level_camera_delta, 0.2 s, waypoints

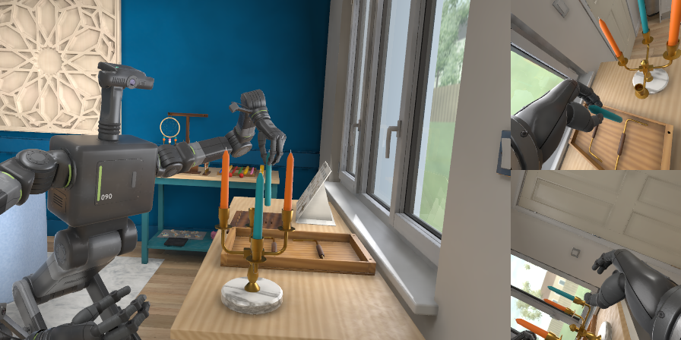R -206 331 626, 64 -42 64, 69 -5 -72, 50, tips 15 14 125, 24 79 125, 6 79 125, -10 40 66, -21 39 59. L 50 141 1220, 0 100 1, -67 0 74, 10, tips 14 -35 124, 23 -59 125, 6 -60 125, -10 -43 56, -22 -41 51. Base. Camera 499, 1 14 99, 100 -5 0

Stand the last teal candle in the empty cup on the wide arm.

R500499500500500500499t500500500i500500500m500500500r500501500l500500500 L482485447500514501490t501486496i499506498m499507497r500500500l500500500 B500500500
